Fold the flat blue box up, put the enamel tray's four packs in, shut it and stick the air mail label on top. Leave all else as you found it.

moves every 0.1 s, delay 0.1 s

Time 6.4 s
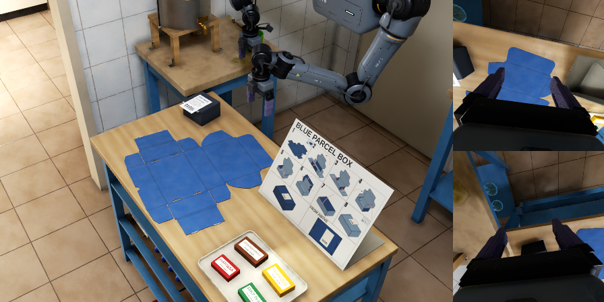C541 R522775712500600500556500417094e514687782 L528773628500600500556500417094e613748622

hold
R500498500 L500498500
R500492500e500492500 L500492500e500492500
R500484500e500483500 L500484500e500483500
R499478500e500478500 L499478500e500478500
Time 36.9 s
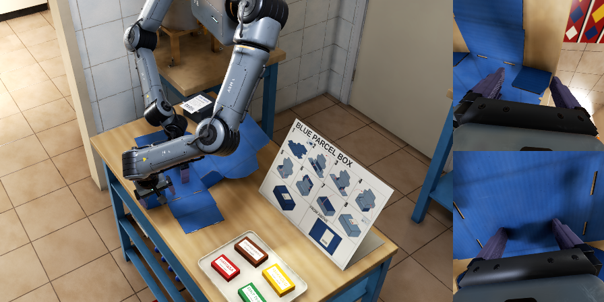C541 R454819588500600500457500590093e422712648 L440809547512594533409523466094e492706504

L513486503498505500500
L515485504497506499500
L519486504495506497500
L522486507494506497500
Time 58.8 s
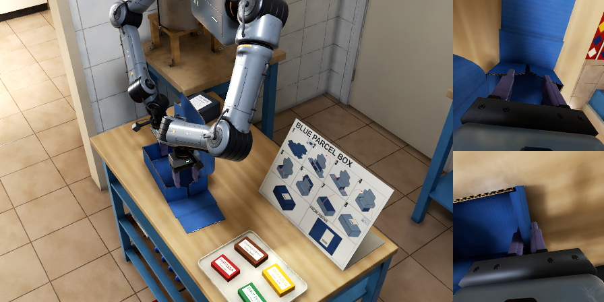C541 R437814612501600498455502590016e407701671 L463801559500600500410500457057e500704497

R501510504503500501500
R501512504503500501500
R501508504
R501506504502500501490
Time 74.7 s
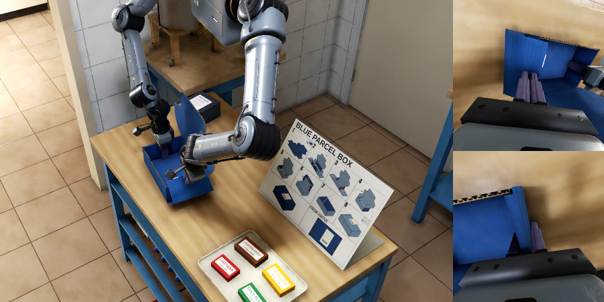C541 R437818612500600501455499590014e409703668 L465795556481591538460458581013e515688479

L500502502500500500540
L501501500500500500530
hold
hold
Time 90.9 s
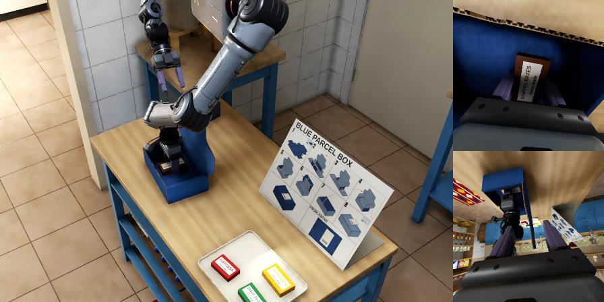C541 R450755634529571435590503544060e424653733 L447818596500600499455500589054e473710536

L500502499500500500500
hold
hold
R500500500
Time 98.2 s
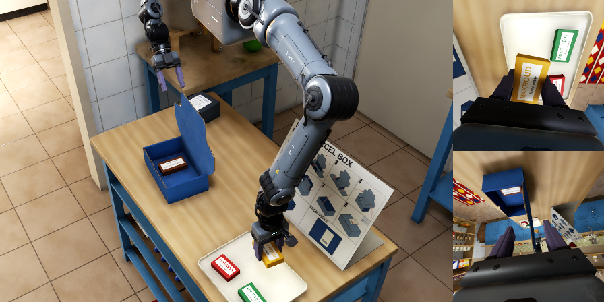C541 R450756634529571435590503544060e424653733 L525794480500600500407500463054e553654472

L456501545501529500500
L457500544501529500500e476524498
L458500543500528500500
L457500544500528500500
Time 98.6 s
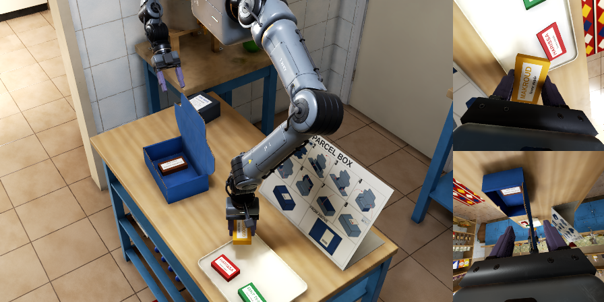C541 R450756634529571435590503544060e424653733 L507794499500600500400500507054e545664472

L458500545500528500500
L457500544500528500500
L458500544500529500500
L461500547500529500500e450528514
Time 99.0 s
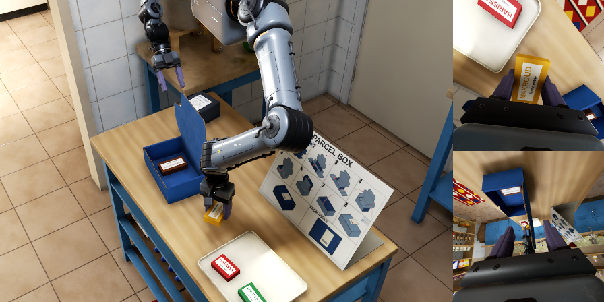C541 R450756634529571435590503544060e424653733 L488794519500600500412500548054e530678474

L465500550500528500500
L469500552500528500500
L473499555500527500500
L474499555500517500500
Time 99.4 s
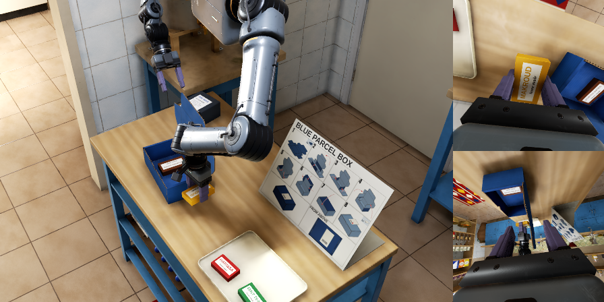C541 R450756634529571435590503544060e424653733 L472795540500600500442500581054e508690482

L475500555500507500500
L476503555
L477509553
L482527540e476517540
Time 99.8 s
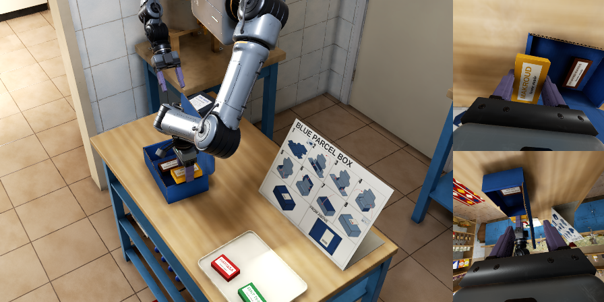C541 R450756634529571435590503544060e424653733 L461795565500600500456500590054e490701499

L490544524e487514531
L496545509
L499537501
L500524498
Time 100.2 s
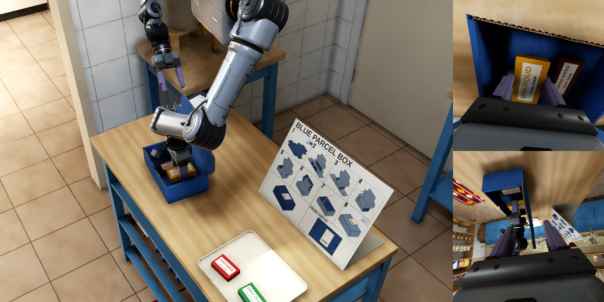C541 R450756634529571436590503544060e424653733 L456811577500600499456501590054e483708514

L500513498
L500506499
L500504500500500500514
hold
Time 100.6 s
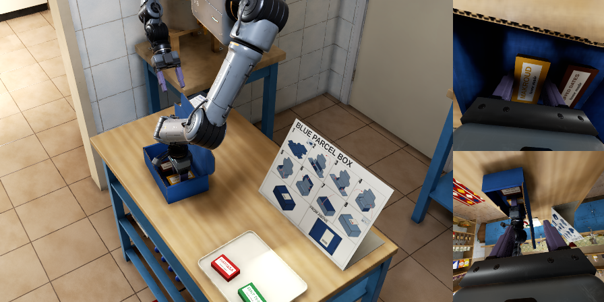C541 R450756634529571435590503544060e424653733 L456818577500600500455500590054e483709516

hold
hold
hold
hold
hold
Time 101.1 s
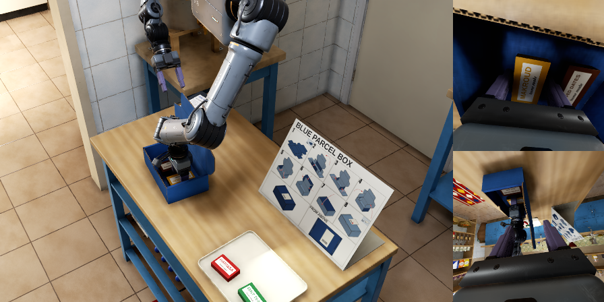C541 R450756634529571435590503544060e424653733 L456818577500600500456500590068e483709517

L500490499
L500477499
L501461496
L503450492
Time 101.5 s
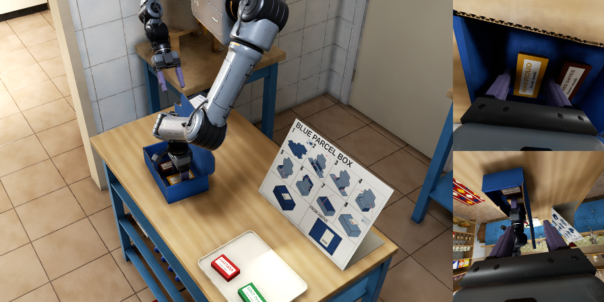C541 R450756634529571435590503544060e424653733 L456811577500600500456500590068e483708514

L509453479
L515464465500499499500
L519480455500492499500
L521493452500484499500
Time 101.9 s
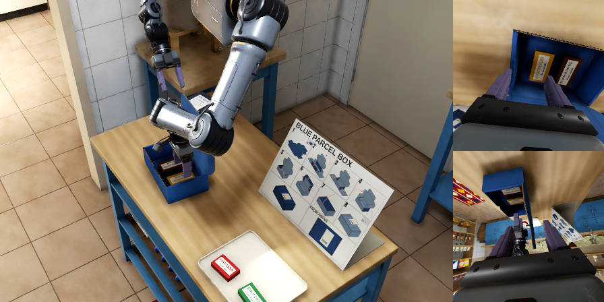C541 R450756634529571435590503544060e424653733 L461793565500600500454500589068e488702501

L522499452500477500500
L521501452500473500500
L520502453500471500500
L519501454500470500500
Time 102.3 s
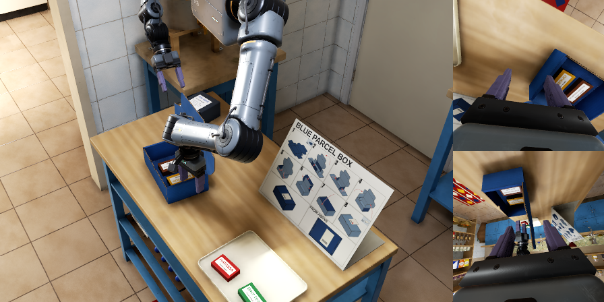C541 R450756634529571435590503544060e424653733 L470793544500600500425500566068e505695486

L521502454500471500500e536476480
L521502453500471500500
L520503453500471500500
L520503454500471500500
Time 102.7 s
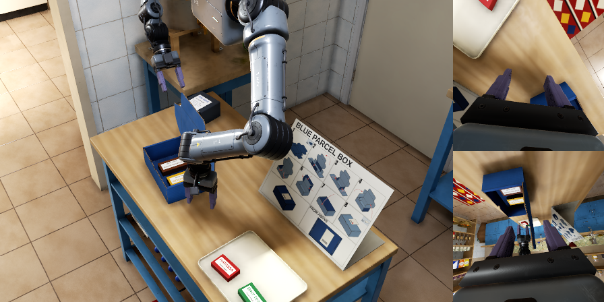C541 R450756634529571435590503544060e424653733 L478793524500600500404500527068e522685477

L520503454500471500500
L520503454500471500500
L521504454500471500500
L520504454500471500500
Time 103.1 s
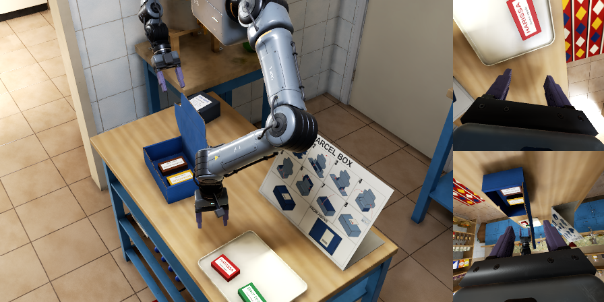C541 R450756634529571435590503544060e424653733 L486795506500600500401500488068e534676473

L520503454500471500500
L519503455500472500500
L516503463500477500500
L512502473500483500500
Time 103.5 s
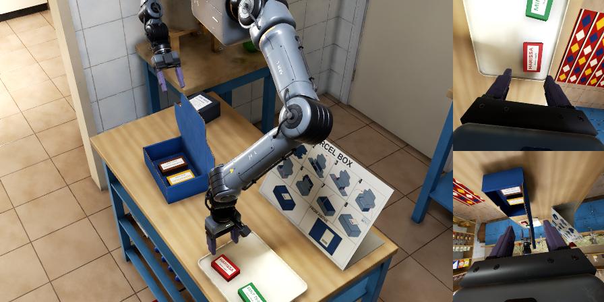C541 R450756634529571435590503544060e424653733 L496796484500600500418501443068e542669472

L507501485499491500500
L502500495500497500500
hold
hold
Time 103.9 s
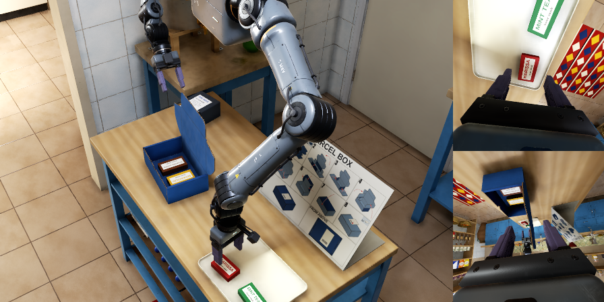C541 R450756634529571435590503544060e424653733 L498797478500600501425501433068e544667472

L498519502
L496537504
L496542506500500500500e482530508
L498537503e483526509
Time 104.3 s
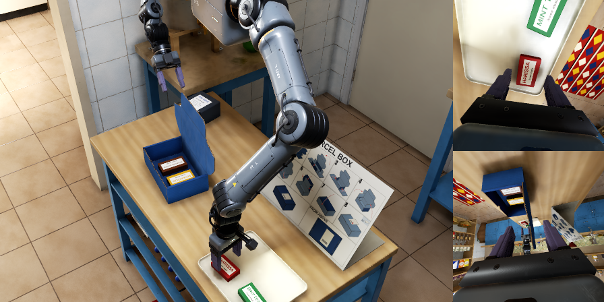C541 R450756634529571436590503544060e424653733 L497807479500600501425501433068e540673474

L499527500
L500517500
L500508500
hold
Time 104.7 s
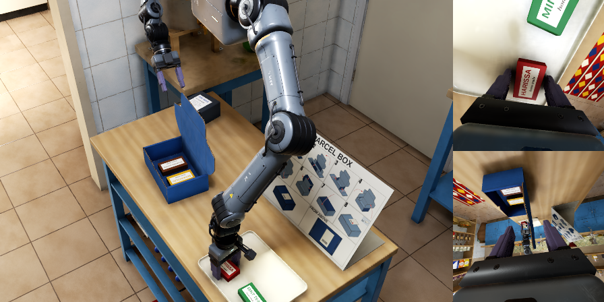C541 R450756634529571435590503544060e424653733 L497818480500600501425501433068e535682477

hold
L500500500500500500460
L500500500500500500460
L500500500500500500460
hold
L500500500500500500460
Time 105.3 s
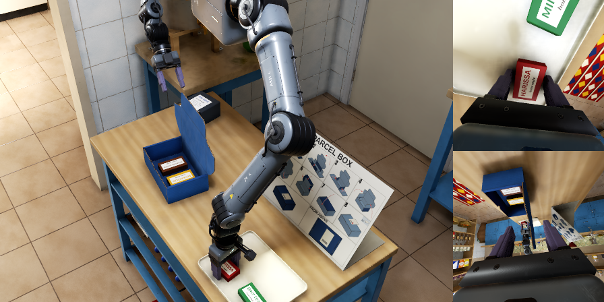C541 R450756634529571435590503544060e424653733 L497818480500600501425501433065e535683477

L500500500500500500490
L500500500500500500490
L500500500500500500490
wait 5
L500493500
L500483500
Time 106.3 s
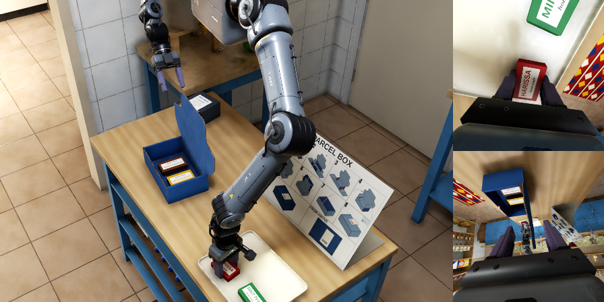C541 R450756634529571435590503544060e424653733 L497818480500600501425501433049e535683477

L499465500
L498451504500501500500
L493453517500508500500
L486466533500516500500
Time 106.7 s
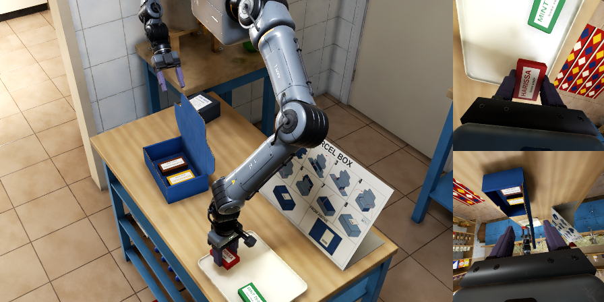C541 R450756634529571435590503544060e424653733 L496801481500600500424500435049e540673473

L481483544500523500500
L480495549501528500500
L479499550501530500500
L479500549500530500500e474521504
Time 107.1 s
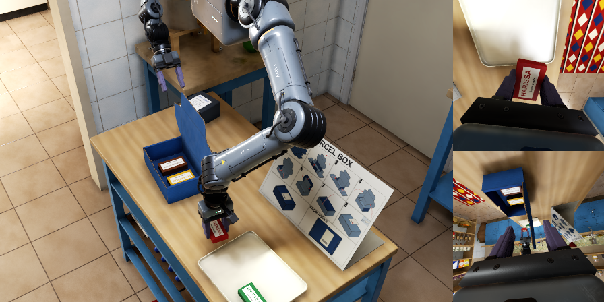C541 R450756634529571435590503544060e424653733 L488794500500600500406500467049e539672473

L479500549500530500500
L479500548500530500500
L480500549500530499500
L479500549500530500500
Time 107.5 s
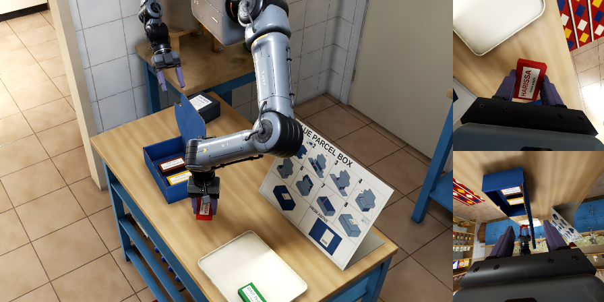C541 R450756634529571435590503544060e424653733 L479794522500600500401500512049e527682476

L478500548500530500500
L479500548500530500500
L478500548500530500500
L479500548500530500500e455518528
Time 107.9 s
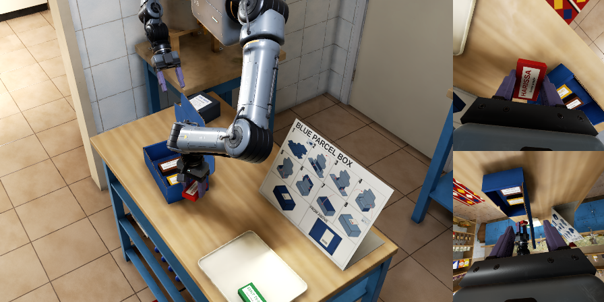C541 R450756634529571435590503544060e424653733 L470794543500600500417500555049e511693483

L478500549500530500500e453515531
L478500549500528500500
L478500550500521500500
L477499552500513500500
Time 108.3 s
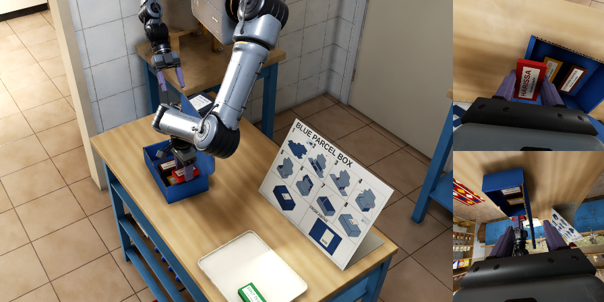C541 R450756634529571435590503544060e424653733 L460795564500600500448500585049e491700497

L476500553500506500500
L476503553
L479516548
L484529539
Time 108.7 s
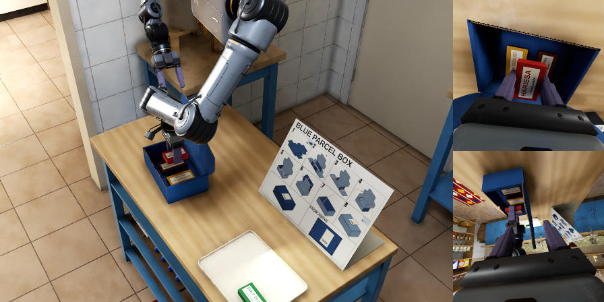C541 R450756634529571436590503544060e424653733 L450796588500600500455500590049e477706518

L491535522
L497533506
L500524498
L500513498
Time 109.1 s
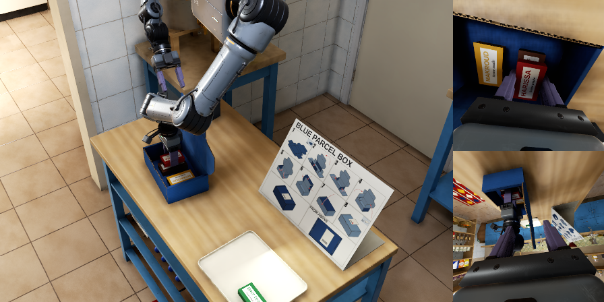C541 R450756634529571435590503544060e424653733 L446810596500600499455501589049e474709532

L500507500
L500504500500500500514
hold
hold
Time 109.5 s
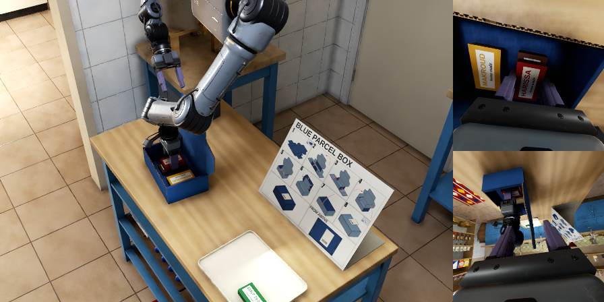C541 R450756634529571435590503544060e424653733 L446813596500600500455500589049e474709533

hold
L501501499
hold
hold
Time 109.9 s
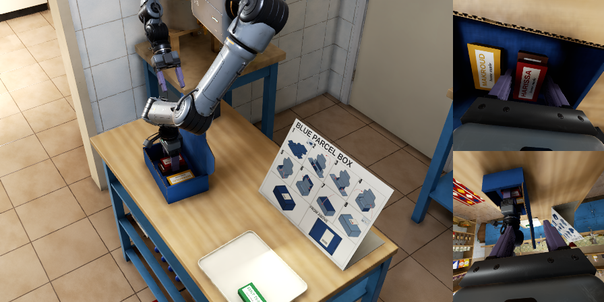C541 R450756634529571435590503544060e424653733 L446813596500600500455500589063e474710533

hold
L500489500
L500477499
L503462492
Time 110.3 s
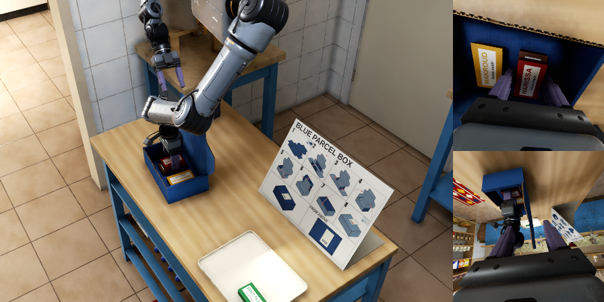C541 R450756634529571435590503544060e424653733 L447810595500600500455500589063e474709532

L509454481
L516464465
L522479452
L526492445
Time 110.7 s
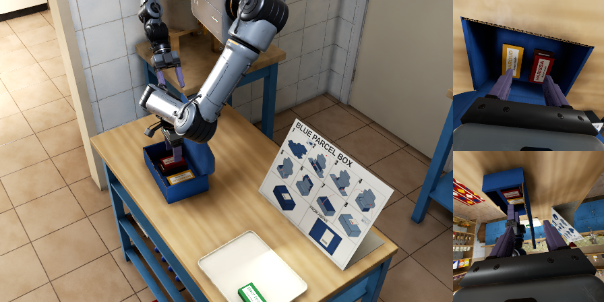C541 R449756634529571435590503544060e424653733 L452793585499600500455500589063e477707520

L527499443500499499500
L527501443500491499500
L527501444500482500507e542481455
L527502444500477500500
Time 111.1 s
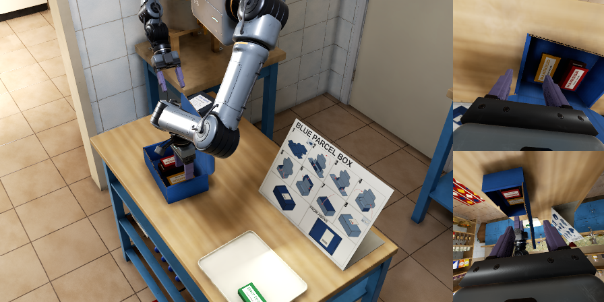C541 R450756634529571435590503544060e424653733 L461792563500600500450500587063e491701498

L526502444500475500500
L527501444500474500500
L527501445500475500500
L527502445500475500500
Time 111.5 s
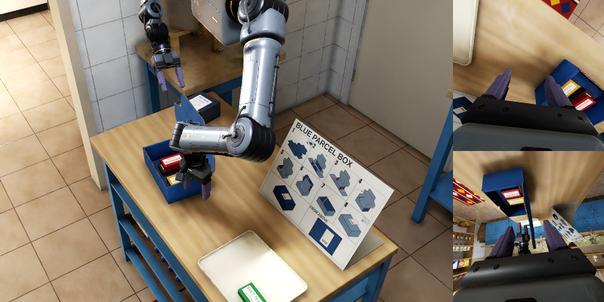C541 R450756634529571435590503544060e424653733 L475793535500600500419500559070e512691481

L528502445500475500500
L529502445500475500500
L529503445500475500500
L528503446500474500500
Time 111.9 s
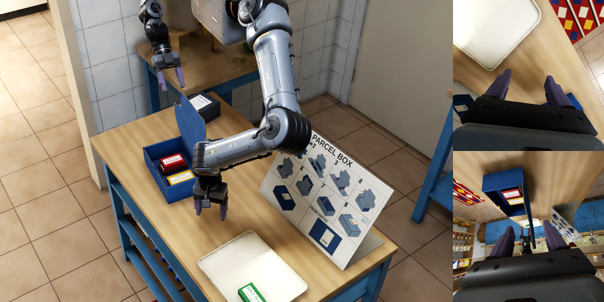C541 R450756634529571435590503544060e424653733 L487794511501600500403501524070e531678474

L529503446500474500500
L529503446500475500500
L529503446500475500500
L528502446500475500500
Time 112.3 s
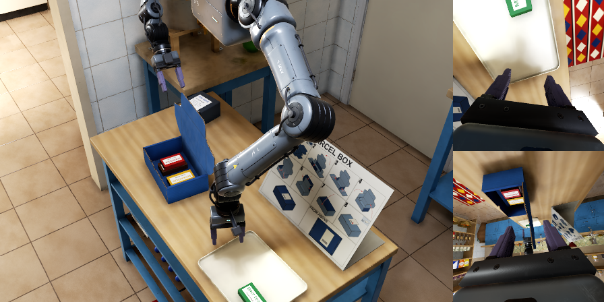C541 R450756634529571435590503544060e424653733 L500795487501600500401501485070e543667472

L529502446500475500500
L529502446499475500500
L528502448499476500500
L522502457500480500500
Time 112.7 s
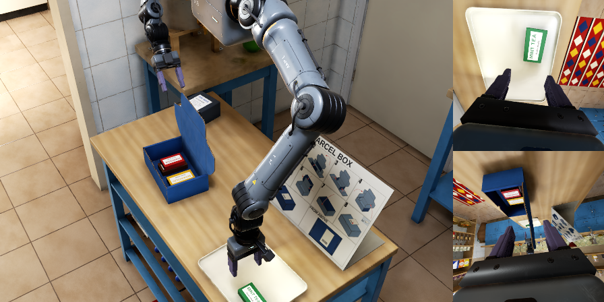C541 R450756634529571435590503544060e424653733 L512796463501600500414500449070e548661472

L517502469500485500500
L508501484
L503500496500498500500
L500500500
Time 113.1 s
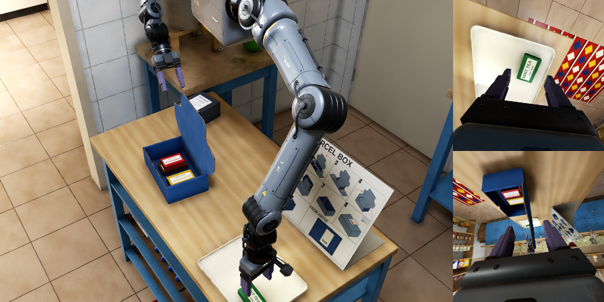C541 R450756634529571435590503544060e424653733 L518797452500600500425500434070e548661472

hold
L499503500500502500500e496501499
L497519502500509500500e488513500
L494535504500515500500
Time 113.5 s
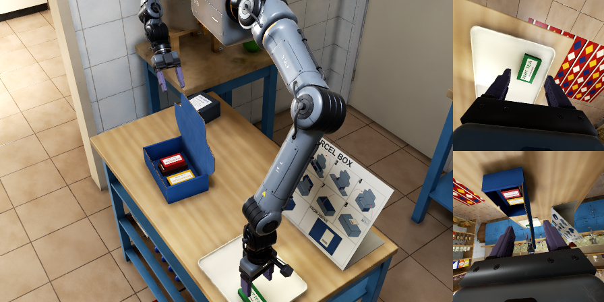C541 R450756634529571435590503544060e424653733 L518798452500600500423501436070e548661472

L495540506500511500500
L497537503499505500500
L500527500
L500517500500501500460
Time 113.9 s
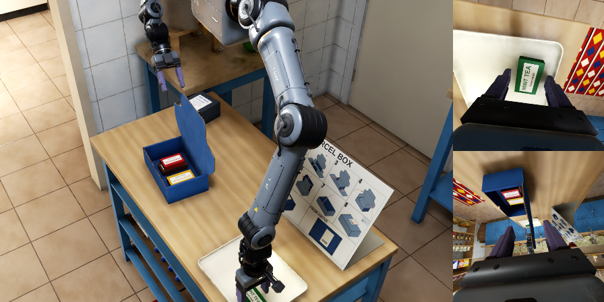C541 R450756634529571435590503544060e424653733 L516815454500600500415500447070e540675474

L500508499500500500460
L500503500500500500460
hold
L500500500500500500460
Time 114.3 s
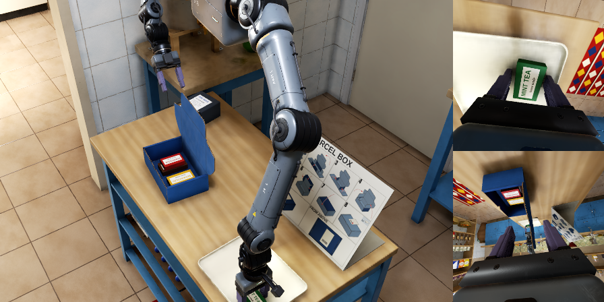C541 R450756634529571435590503544060e424653733 L516818454500600501415501448059e537679476

L500500500500500500460
L500500500500500500490
L500500500500500500490
L500500500500500500490
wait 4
L500493500
L500483500
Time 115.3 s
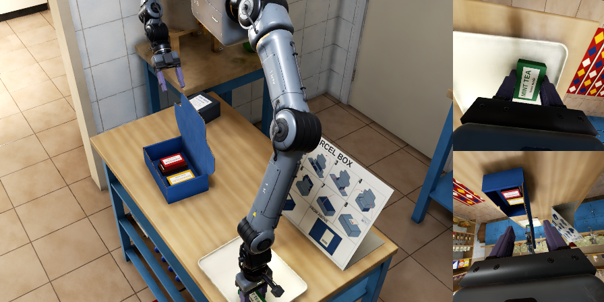C541 R450756634529571435590503544060e424653733 L516818454500600501415501448048e537679476

L500465500
L498451504
L491453517500506500500
L483466534500513500500
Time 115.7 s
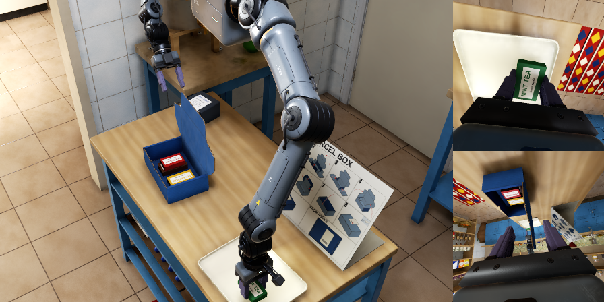C541 R450756634529571435590503544060e424653733 L516804454500600500415500448048e544667472

L475482547501520500500
L473494552501526500500
L472500554500529500500
L472501554500529500500
